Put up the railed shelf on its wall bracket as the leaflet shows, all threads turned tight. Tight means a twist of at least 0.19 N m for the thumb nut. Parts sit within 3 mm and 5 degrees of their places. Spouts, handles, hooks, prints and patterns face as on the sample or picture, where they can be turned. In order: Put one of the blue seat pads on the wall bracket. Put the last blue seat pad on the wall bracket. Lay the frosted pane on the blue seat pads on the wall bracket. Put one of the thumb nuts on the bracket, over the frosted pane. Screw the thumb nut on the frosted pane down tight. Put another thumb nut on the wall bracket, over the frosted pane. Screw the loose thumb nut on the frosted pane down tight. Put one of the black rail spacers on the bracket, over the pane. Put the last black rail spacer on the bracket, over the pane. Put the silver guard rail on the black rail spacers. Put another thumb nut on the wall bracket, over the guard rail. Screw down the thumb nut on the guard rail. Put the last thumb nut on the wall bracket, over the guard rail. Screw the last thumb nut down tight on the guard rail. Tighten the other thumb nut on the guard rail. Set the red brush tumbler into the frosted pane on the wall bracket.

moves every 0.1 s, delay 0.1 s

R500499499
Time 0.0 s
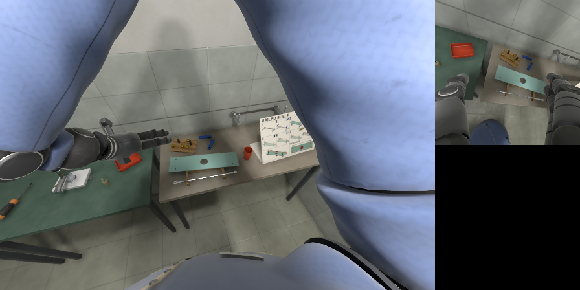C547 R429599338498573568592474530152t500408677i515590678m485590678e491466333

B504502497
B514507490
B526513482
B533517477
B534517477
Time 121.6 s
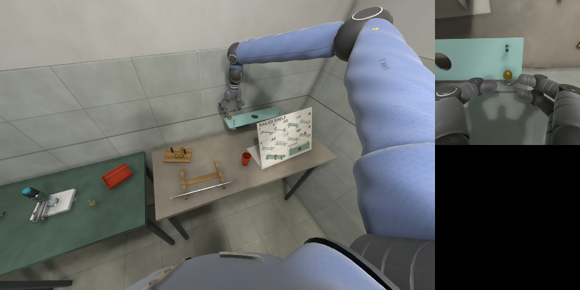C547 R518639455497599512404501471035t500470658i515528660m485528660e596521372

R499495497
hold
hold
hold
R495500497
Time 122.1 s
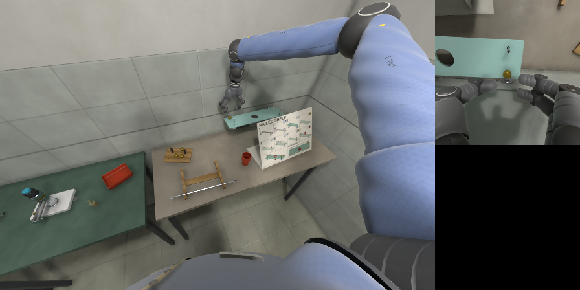C547 R518637454497599512406501467035t500470658i515528660m485528660e597520372

R489503494500499500500
R480508490501499500500
R473512487503499501500
R470514485508497502500e503509501
R470514485514496504500e512509498
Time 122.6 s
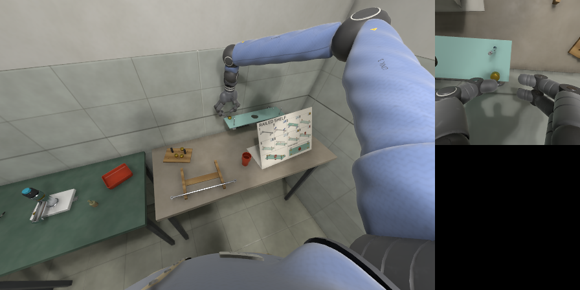C547 R507643449495598517407502464035t500470658i515528660m485528660e595523373

R472513484516495505500e517512497
R473513484517494505500e517515497
R473513485518494505500e514516498
R473513485518494505500e511517499
R472513485518494505500
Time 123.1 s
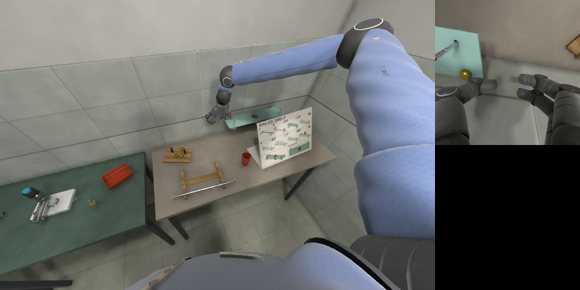C547 R493650443485589543410506456035t500470658i515528660m485528660e600527372

R471514485519494504500
R469514484519494503500
R467515483517494503500e490523506
R466515482512494501500
R465515483506494499500
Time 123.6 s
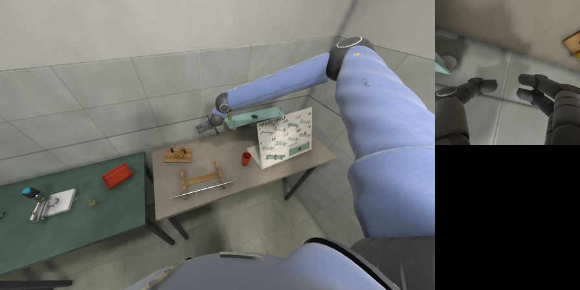C547 R477657436474571565415515450035t500470658i515528660m485528660e597537375

R464514484497493496500e470508509
R466513485490493494500e465500509
R468509487486493493500e464496508
R471509488484493493500e467496506
R473508490483493493500
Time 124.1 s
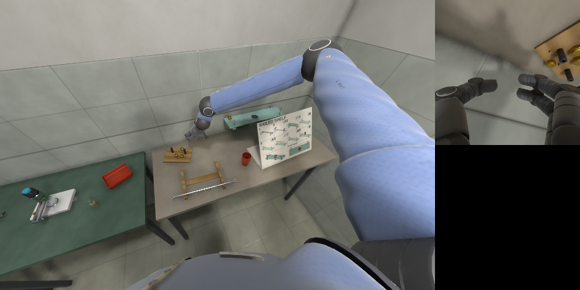C547 R458666427474583549425514436035t500470658i515528660m485528660e577540380

R474509490483494494500
R474509490483494494500
R474510491483493494500
R474510491483493495500
R475511490483494496500
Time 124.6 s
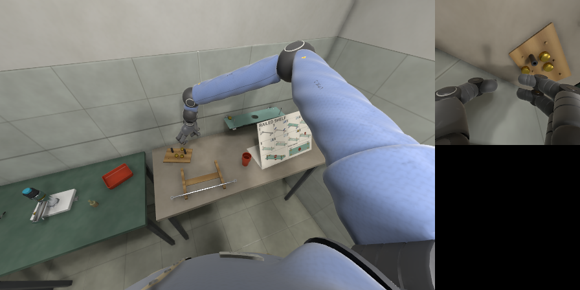C547 R445672421479596521433502425035t500470658i515528660m485528660e561541381

R476513490485494496500e460513501
R477514491489495497500e460514499
R484513493493497498500e472512500
R492511496
R497503499499500500500
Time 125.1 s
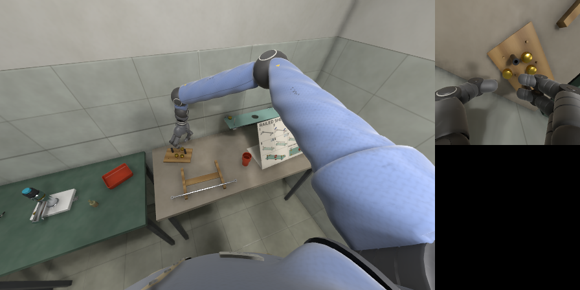C547 R435680416484599498440489421035t500470658i515528660m485528660e543547381

R499500498
hold
hold
R499502500
R498507500501500500500
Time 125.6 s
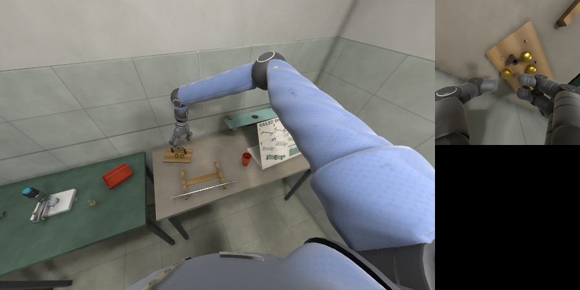C547 R435681416484599497440488421035t500470658i515528660m485528660e541549381

R498514500
R498519499
R498520498
R498517498
R498512499501501500500
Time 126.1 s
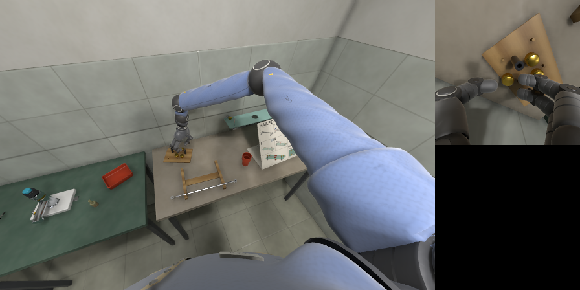C547 R434691417484599498440488421035t500470658i515528660m485528660e539556381

R498507499
R499503499
hold
hold
hold
Rt500504500i500495500m500495500
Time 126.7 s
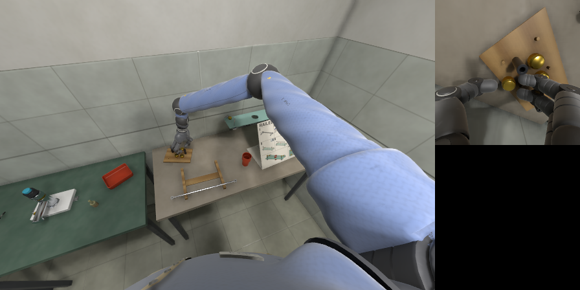C547 R434693417483599499439489421035t500470658i515528660m485528660e539557381

hold
Ri500495500m500495500
Rt500503500i500495500m500495500
Ri500495500m500495500
Rt500503500i500495500m500495500
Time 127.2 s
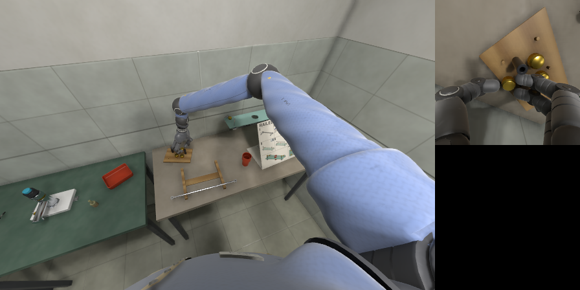C547 R434693417483599499439489421023t500475658i515521660m485521660e539557381

Rt500503500i500495500m500495500
Rt500504500i500495500m500495500
Rt500504500i500495500m500495500
Rt500499500i500501500m500495500
Rt500501499i500499499m500500499
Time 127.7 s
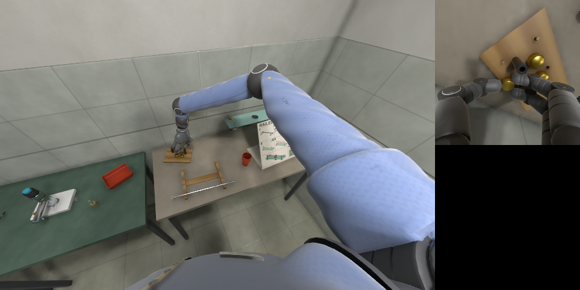C547 R434693417483599499439489421015t500478659i515516661m485516660e539557381

Rt500503498i500498498m500499498
Ri500497498
Ri500497499m500499499
hold
hold
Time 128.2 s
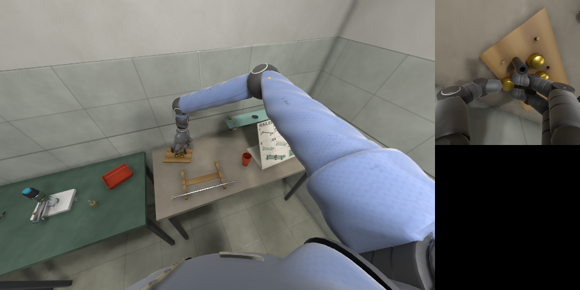C547 R434693417483599499439489421015t500478658i515517660m485516659e539557381

R500493499t500503499i500496499m500498500
R501487499t500504499
R504478501
R509469503500500501500i500495498m500497499e513481502
R517461506501500503500e528476502
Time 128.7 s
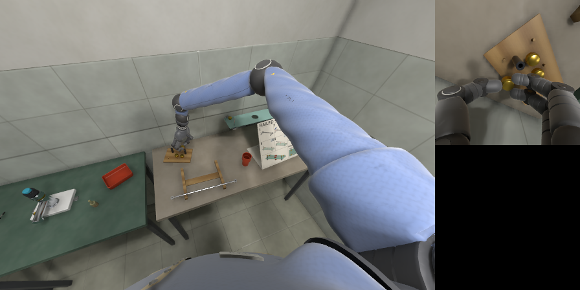C547 R436685417483598499439489421014t500479658i515517661m485515660e543551381

R525457509502501505500t500505498i500494497m500496499e542477501
R531459511502502509500e557483499
R535462513503502511500
R538466514503502512500
R540468515503502513500
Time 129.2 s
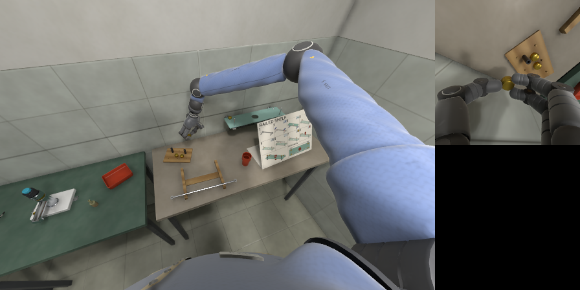C547 R450665424469595504439484422014t500479659i515516661m485515660e567541381

R542471515504502514500e572504484
R543474515504502514500e570504480
R545477517503502513500
R545479517503502513500
R545479518503502513500
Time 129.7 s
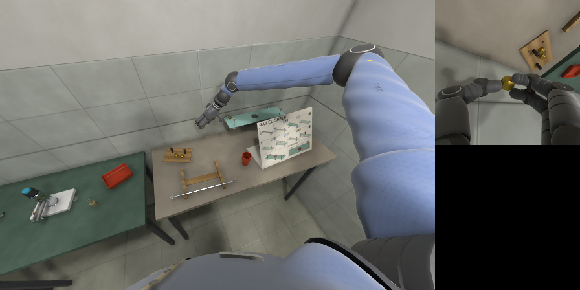C547 R473650434447584512441474424014t500479659i515516661m485515660e605541372

R547483518503502512500e553513473
R547485517503502512500e546512473
R546485518503502511500
R547487518502502509500
R548490518501502507500
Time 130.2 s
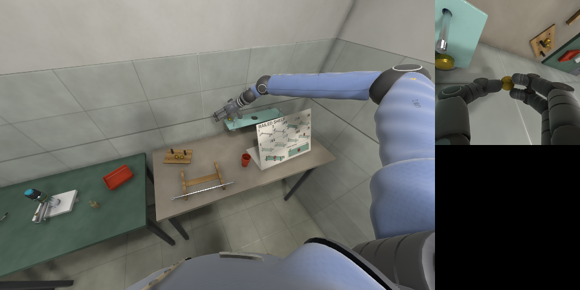C547 R498645445431570518445465424014t500479659i515516661m485515660e633550358

R548489519
R547490519499502499500e513492490
R545490519498502495500e505483496
R546492520498502491500
R546491520497502489500
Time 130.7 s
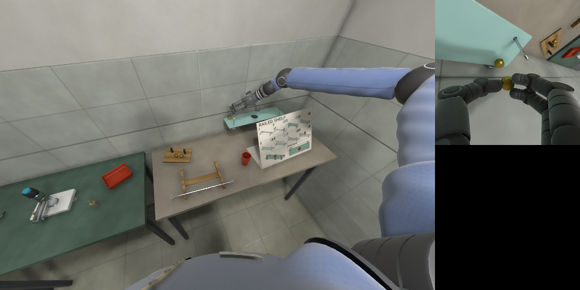C547 R524637457432570519442464426014t500479659i515516661m485515660e644546350

R546494519496502488500
R546495519496502487500
R546497520496502485500e479478514
R545498520496503485500e473476517
R546498520496503484500
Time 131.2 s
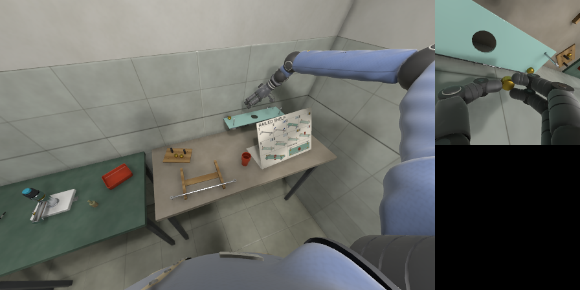C547 R554636469452586516432475431014t500479659i515516661m485515660e636532354

R546499519496502484500
R546501519496502484500
R546503520497503483500
R546504520497503483500e460507525
R545506519497503485500e461519525
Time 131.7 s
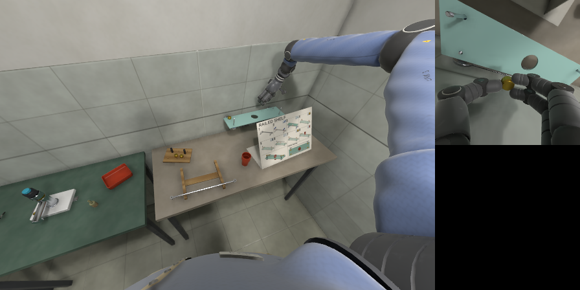C547 R580638481477597512424490436014t500479659i515516661m485515660e621527363

R543509518497502487500
R536510515498502490500
R527509511500501493500
R518508506e478523512
R510506503500500497500t500504498e482522511
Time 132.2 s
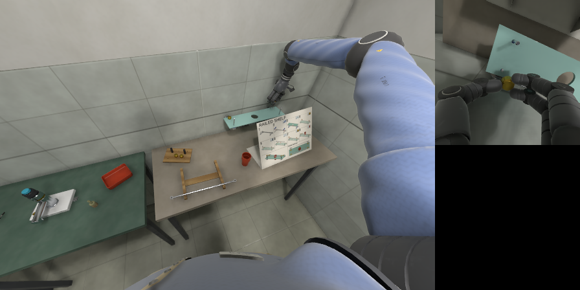C547 R599643489491599510422499437014t500479659i515516661m485515660e608535370

R504504499m500498498e484517509
Rt500503499m500498499
Ri500495497
hold
R499499498
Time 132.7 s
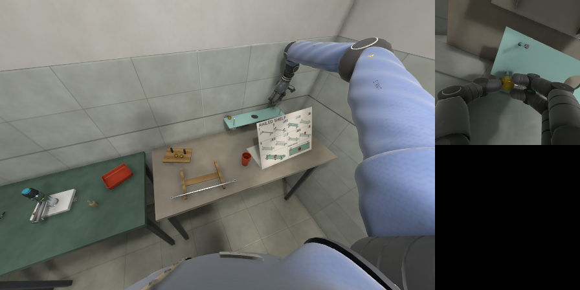C547 R600645490493599509422500438014t500479659i515516661m485515660e607537371

R499503498
R498508498500501500500
R498513497500501499500
R498515497499501499500
R499512498
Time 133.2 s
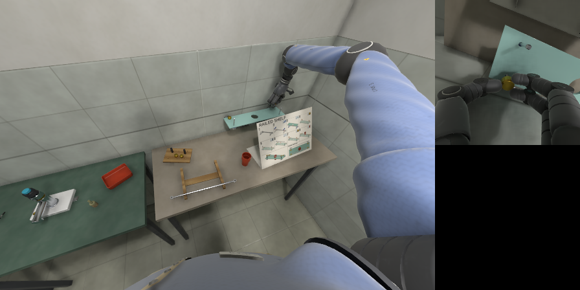C547 R600650490493599509421500438014t500479659i515516661m485515660e606540371

R499509498500501500500
R499506497501502500500
R499504497501503500500
R499502497500507500500
R499501497500512500500
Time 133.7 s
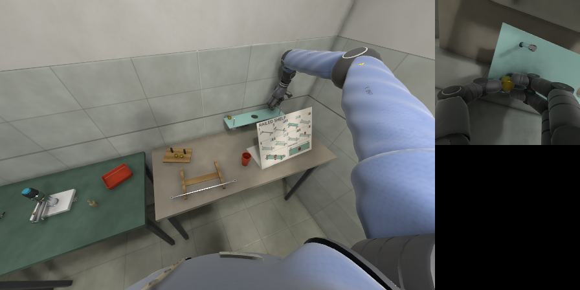C547 R600655490494599509419500442014t500478659i515516660m485515660e605543372

R498501497500515499500t500505498i500495498
R499501497500517499500t500506497m500498499
R499501497500518500500
R499501497500517500500
R499501497500513500500
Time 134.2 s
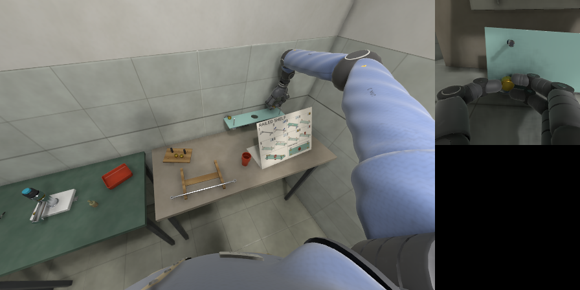C547 R600655490497599511404500471014t500478659i515516660m485515659e607545372

R498501497500509499500
hold
hold
Rt500504499i500496499m500498500
R499501497t500501500i500499500m500499500
Rt500499500i500501500m500501500
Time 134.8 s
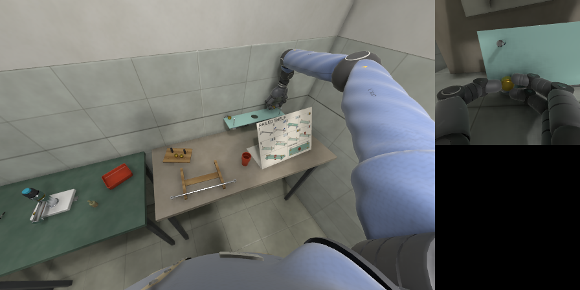C547 R600655490499599511402501479014t500478659i515516660m485515659e607546372

Rt500498500i500502500m500502500
Rt500497499i500504500m500504500
Rt500496500i500505500m500505501
Rt500496500i500506500m500508501
Rt500499500
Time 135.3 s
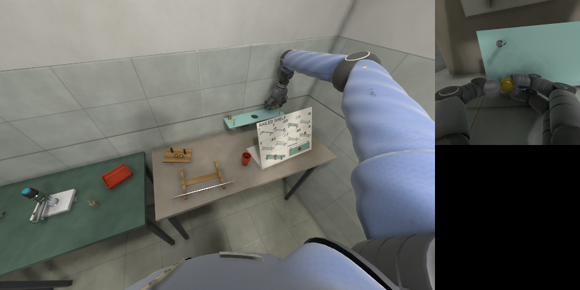C547 R600656490499599511402501479021t500474659i515519660m485518659e607546371

Rt500501499
R499498498t500502500
R499499498500499500500t500502500
R498501498500493501500
R497503498501487501500
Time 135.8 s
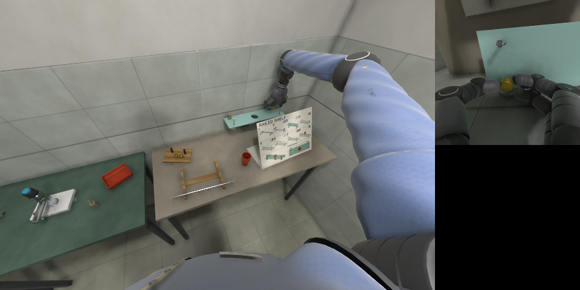C547 R600656490498599511403501477027t500474659i515523660m485524660e607546371

R490502502501490500500
R484500504
R486500499i500501501
R494500491t500505499
R498500485t500505498m500499499
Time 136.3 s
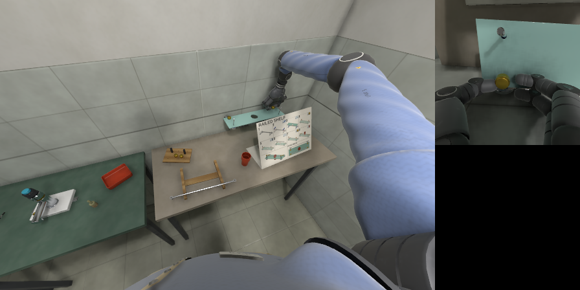C547 R597657491497599511406501466031t500470660i515523659m485524660e604546372

R499501481t500508497i500498500m500497499
R498501481t500510497i500497499m500496499
R500500484
R510499494t500509497m500498499
R520499503t500502500i500503502m500503501
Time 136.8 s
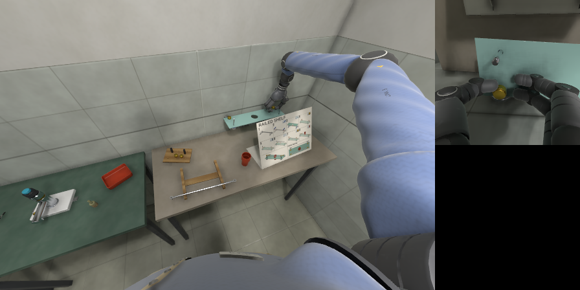C547 R598657484497599511406501466025t500473659i515521659m485521659e615544368

R515500509
R504499511i500503501
R498500512i500503501
R496500513t500499500m500495499
R493500511m500494498
